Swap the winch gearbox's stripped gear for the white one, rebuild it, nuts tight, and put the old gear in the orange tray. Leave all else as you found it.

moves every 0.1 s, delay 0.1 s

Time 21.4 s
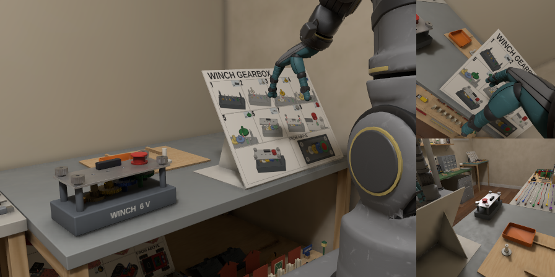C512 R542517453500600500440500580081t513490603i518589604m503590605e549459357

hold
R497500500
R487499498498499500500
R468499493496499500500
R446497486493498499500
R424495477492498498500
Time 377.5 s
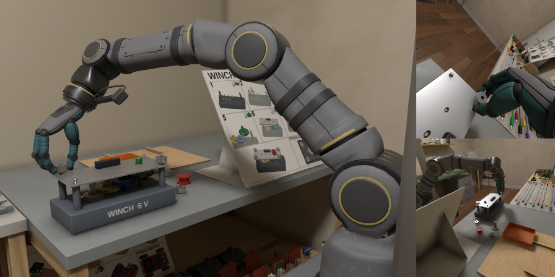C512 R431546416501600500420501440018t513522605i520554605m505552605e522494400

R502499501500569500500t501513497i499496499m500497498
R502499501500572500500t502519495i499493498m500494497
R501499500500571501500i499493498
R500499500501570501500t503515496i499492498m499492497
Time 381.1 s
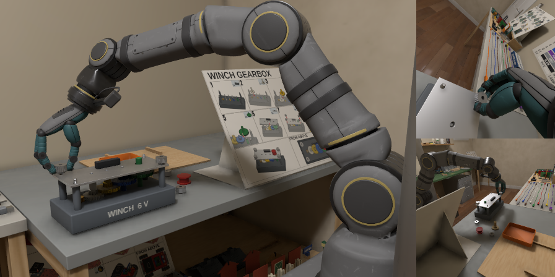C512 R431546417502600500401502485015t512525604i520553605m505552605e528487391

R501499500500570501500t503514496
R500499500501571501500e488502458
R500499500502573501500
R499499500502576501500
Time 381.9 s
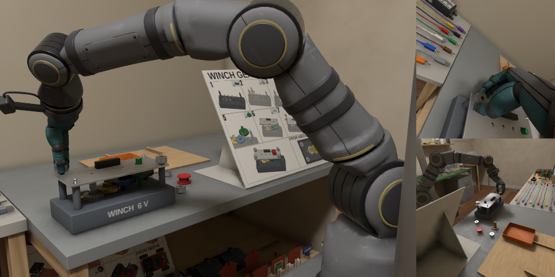C512 R432546417500600499484501599015t512524604i520552605m505551605e513496371

R500499501501478500500t501500500i500501500m500501500
R500499501500447500500t502500500i500502500
R500499500500431500500t501499500i500503500m500502500
R501500499500428500500t500499500i500503501m500502500
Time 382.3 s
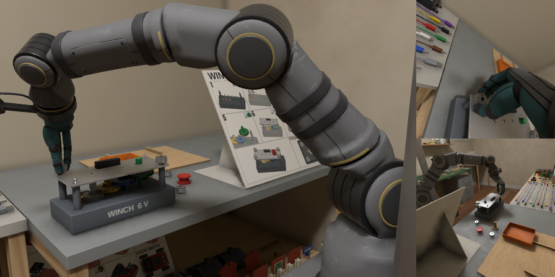C512 R431546417500600499466501594019t513521605i520553605m505552605e520490374

R501499499500428501500t500497500i500505501m500504500
R501498500500429501500t500498500i500503500
R501497501500430501500t500499500
R500497502500430502500
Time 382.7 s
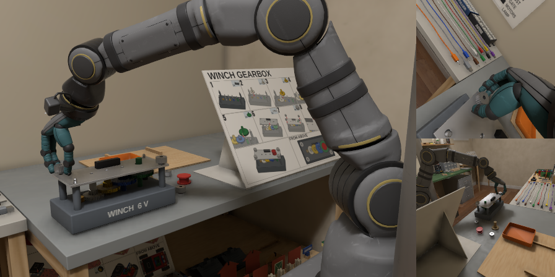C512 R432547416502600499409502542025t513519604i520558605m505556605e529485384

R499497502499428502500
R499497501499425502500t500506500i500496500m500495500
R499497501498423502500
R500498501498438502500t500506500i500496500m500495500
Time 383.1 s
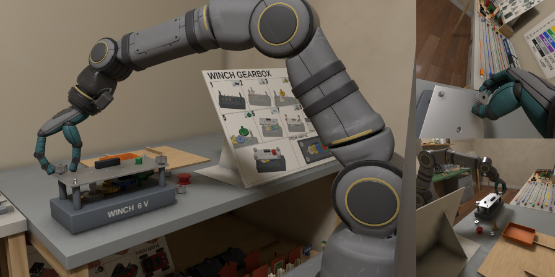C512 R432546416502600502406503465021t513522605i520556605m505554606e524492398

R501499502497471502500t499500500i500495500m500501500
R501499501498509501500t500500499i500497500
R501500500499542500500t500507498i500498499m500496498
R501500501500561500500t501513496i499496498m500493497
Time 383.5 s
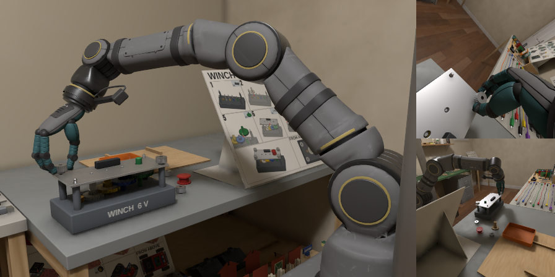C512 R431546416500600500423500436019t513523605i520554606m505554606e520496402

R502499501500570500500t502512498m500494498
R502499501500572501500t503513497i499495499m500494498
R501499500500571501500t503514496i499494498m499493497
R500499500501570501500t503514496i499492498m499492497
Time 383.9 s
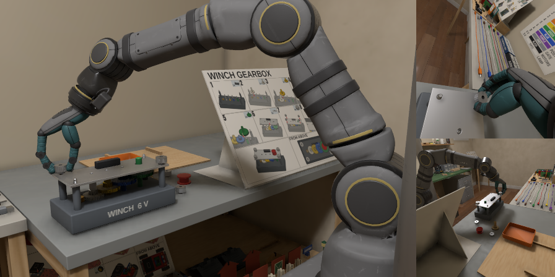C512 R432546417502600500401502511015t512526604i520554605m506552605e529486387

R500499500501572501500t502515495i499491497m499491497e484506458
R499498500502574501500
R499498500503576501500t503515495m500493497
R499498501503574501500
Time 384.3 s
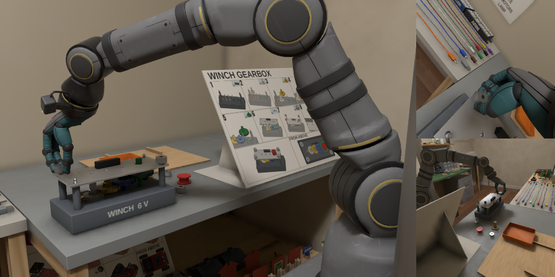C512 R432546417502600497429503571014t512526604i521554605m504551605e526487378

R499498501503564501500
R499498501502545500500t503511497i499495499m500496498
R499498501502506500500t501504499i500499500m500499500
R500498501501469500500t501500500i500501500m500501500
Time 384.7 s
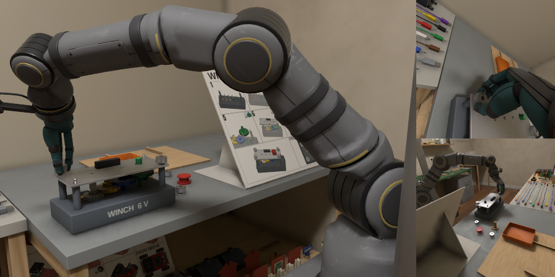C512 R432546416500600499497501600015t511524604i520552605m504551605e512498371

R500499501500441500500t501500500i500502500m500501500
R501500500500430500500t501500500i500503500m500502500
R501500500500427500500t500499500i500504500m500503500
R501499500500428501500t500497499i500504500m500504500
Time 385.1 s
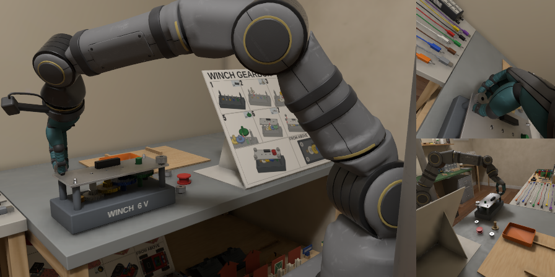C512 R432546417501600499442502582019t512522605i520555605m504553605e525487377

R500498500500430501500i500502500
R500497501501431502500t500499500
R500497502500429502500i500501500m500503500
R499497502499427502500m501499500
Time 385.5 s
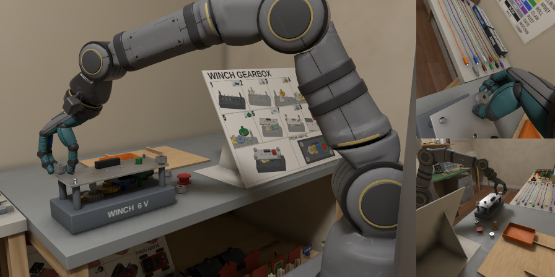C512 R432547416502600500402502519025t512520604i520557605m504556605e529486388

R499497501498424502500t501505500i500496500m501495500
R499497501497424502500t501505500i500496500m501495500
R500498502497439502500t500505500m500495500
R501499502498462502500t500499500i499496500m500500499
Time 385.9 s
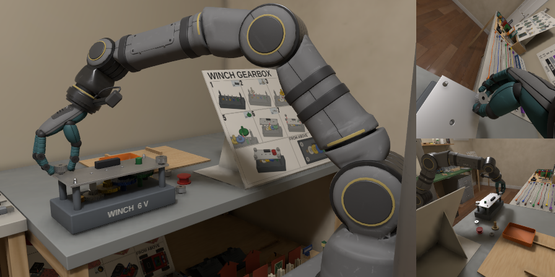C512 R431546416501600501419502442019t513522605i520555605m506553605e520497402

R502500502m500501500
Rt500503499i499500500m500498499
R502500501t501510498i499498499m500495499
Rt501514497i499495499m500493498
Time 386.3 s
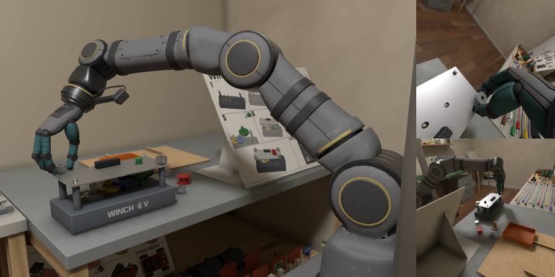C512 R431546416500600500434500425018t513523604i520555605m505553605e517500405

R501499501499503500500t501514496i499493498m499492497
R501499500500514500500
R501499500500528499500m500492497
R501499500500547499500t501513496m500492497
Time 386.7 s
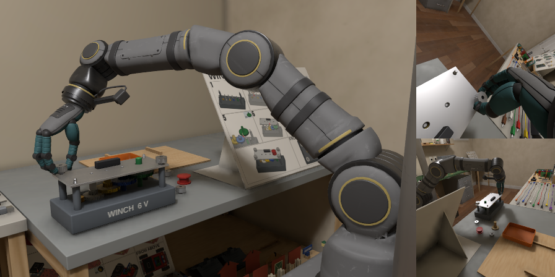C512 R431546417500600500429500430015t513525604i520554605m505552605e519497403

R501500500500561500500t501514496i499493498
R501500500500570500500t502515495
R501500500501572501500
R501500500500572501500
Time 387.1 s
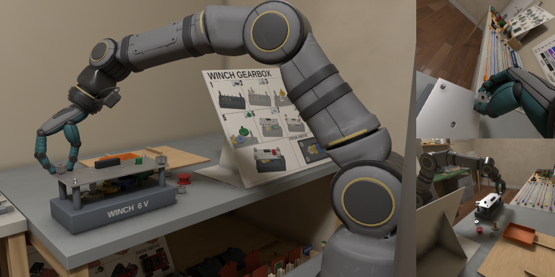C512 R432546417502600500401502487015t512525604i520554605m505552605e528487391

R501499500501570501500
R500499500501571501500e486503459
R499499500501573501500
R499499501502576501500
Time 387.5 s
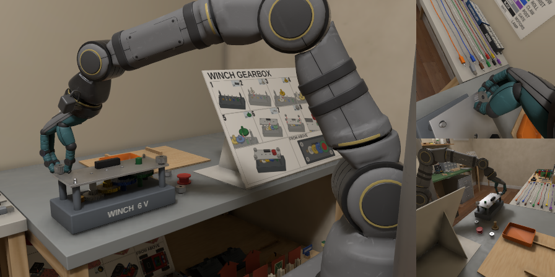C512 R432546416502600498420503560015t512526604i520554605m505552605e526486379

R499498501503576501500
R499499501503567500500
R500499500503551500500t502513496i499495498m500494497
R500499501502514500500t501505499i500499500m500498499
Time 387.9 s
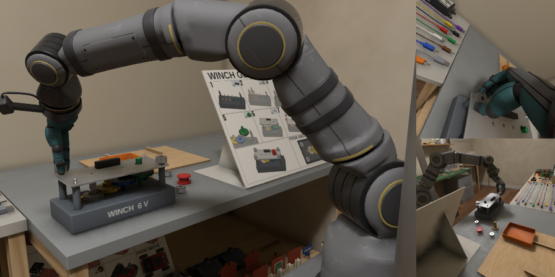C512 R432546417500600499486501599015t512524604i519553605m505551605e512497372

R500499501501475500500t501500500i500501500m500501500
R500499501500445500500t501500500i500502500m500501500
R500499500500430500500t501500500i500503500m500502500
R501500499500427500500t500499499i500504500m500503500
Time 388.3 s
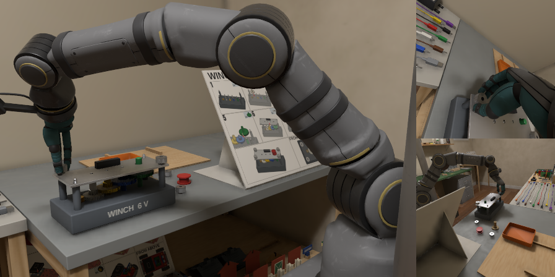C512 R431546417501600499464501593019t513522605i519554605m505552605e520490374

R501499499500428501500t500497499i500504500m500504500
R501498500500429501500i500502500
R500497501500430502500t500499500i500501500m500504500
R500497502500429502500
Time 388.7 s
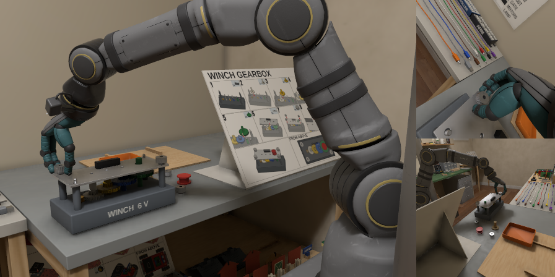C512 R432547416503600499408503540025t512519604i520558605m505556605e529485385

R499497502499427503500
R499497501498425502500t500504500i500497500m500495500
R499497501498423502500m500495500
R500497501498441502500i500497500m500495500
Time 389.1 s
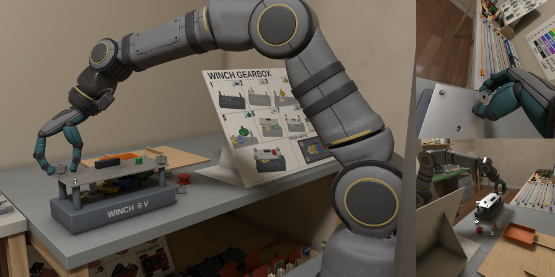C512 R432546416502600501407503463022t513521604i520557605m505556605e523492398

R501498502498475502500t500503500i500497500m500495500
R501499501498513502500t500498500i500497500m500495500
R501499500499545501500t500501500i501500500m500499499
R501500501500563500500t501507498i500498499m500497498
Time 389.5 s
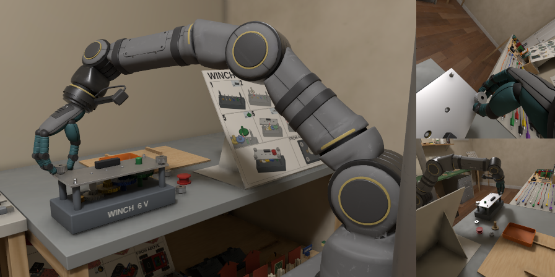C512 R431546416500600500423500437018t513523604i520554605m505552606e520496402

R502499501500571500500t502515496i499495498m500495497
R502499501500572500500t502515496i499494498m500494497
R501498500500571501500t502514496i499494498m500493497
R500498500501570501500i499493498m500492497e495497457
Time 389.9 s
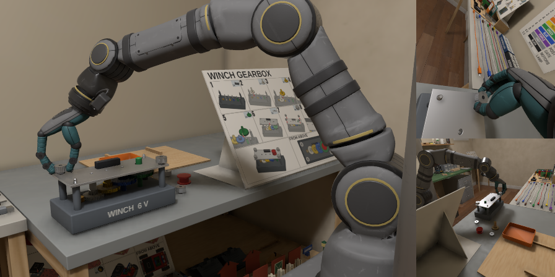C512 R432547417502600500401502512015t512526603i520554605m505552605e529486387

R500498500501572502500
R499498500502574501500
R499497501503576501500
R499497501503574501500
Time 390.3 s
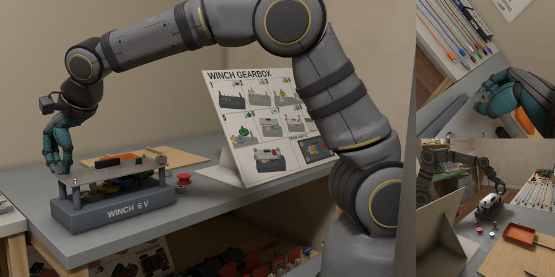C512 R432547416502600497438503579015t512525604i520554605m505552605e522489375

R500497501503564501500
R500498500503542500500t502509497i499496499m500496498
R500498501502502500500t501503500i500499500m500499500
R500498501501465500500t501500500i500501500m500501500
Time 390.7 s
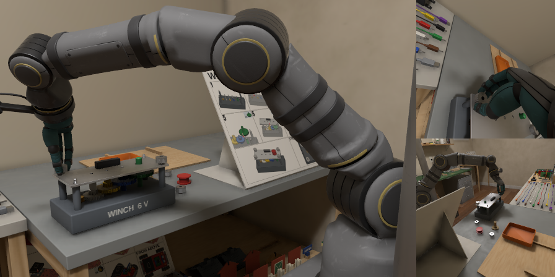C512 R432546416500600499497501600016t511524604i520553604m506552605e512498371

R500498501500439500500t501500500i500502500m500502500
R501499500500429500500t500500499i500503500m500502500
R501500499500427501500t500499499i500504500m500503500
R501499499500429501500i500502500
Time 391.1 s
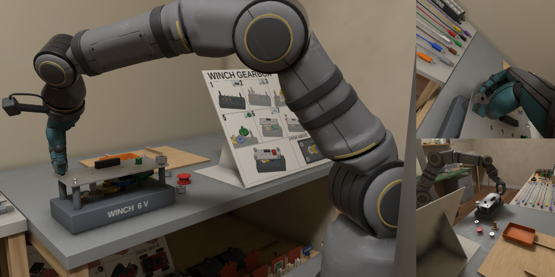C512 R431546417501600499449501586020t513522604i520554605m506553605e522489375

R501498500500430501500t500499500
R500497502500431502500
R499497502499429502500
R499497502499426502500t500500501i500502501
